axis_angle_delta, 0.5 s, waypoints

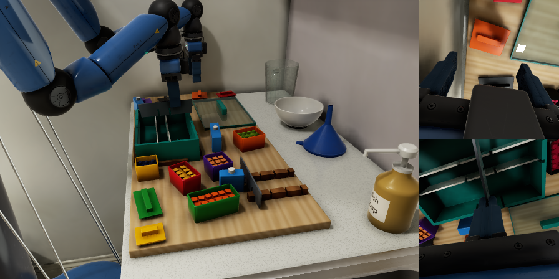R 429 28 131, 5 3 -100, 10 99 3, 2. L 529 358 107, 0 0 -100, 0 -100 0, 94. Base. Camera 370 -827 445, 16 88 -45, 98 -18 -2

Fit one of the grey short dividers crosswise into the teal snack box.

right position: -1.0 2.1 -0.3; rotation: -0.02 0.15 0.99 5.5; gripper: 0.0
left position: 0.0 0.0 0.0
base: 0.0 0.0 0.0
